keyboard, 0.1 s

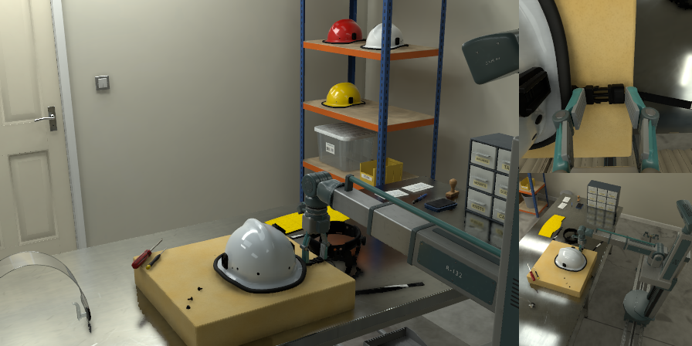R 152 823 1800, -3 100 -1, 89 3 45, 51. Camera 937, -1 30 96, 100 2 0

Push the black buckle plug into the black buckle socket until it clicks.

> f1 x1
